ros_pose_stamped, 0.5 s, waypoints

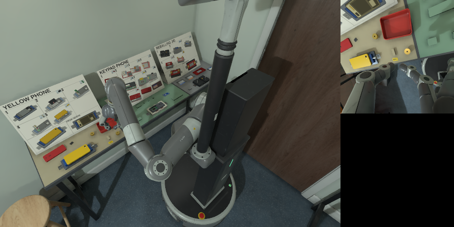R 373 399 111, 16 22 -96, -31 -92 -26, 9, tips 0 -18 176, 30 125 157, 0 15 178, -30 123 159. Base. Camera -309 568 859, 53 -46 -72, -65 -76 0
pose: {position: {x: 0.3727, y: 0.3987, z: 0.1107}, orientation: {x: -0.977, y: 0.166, z: -0.063, w: 0.121}}
gripper: {position: 0.0094}
thumb: {thumb_x: 0.0000, thumb_y: -0.0176, thumb_z: 0.1760}
index: {index_x: 0.0303, index_y: 0.1246, index_z: 0.1567}
middle: {middle_x: 0.0000, middle_y: 0.0151, middle_z: 0.1781}
ring: {ring_x: -0.0303, ring_y: 0.1228, ring_z: 0.1587}
base: {forward: 0.0000, left: 0.0000, turn_left: 0.000}

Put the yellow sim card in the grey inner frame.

pose: {position: {x: 0.3700, y: 0.4340, z: 0.0707}, orientation: {x: -0.998, y: 0.057, z: -0.007, w: 0.017}}
gripper: {position: 0.0098}
thumb: {thumb_x: 0.0000, thumb_y: -0.0182, thumb_z: 0.1759}
index: {index_x: 0.0303, index_y: 0.1242, index_z: 0.1571}
middle: {middle_x: 0.0000, middle_y: 0.0157, middle_z: 0.1784}
ring: {ring_x: -0.0303, ring_y: 0.1251, ring_z: 0.1571}
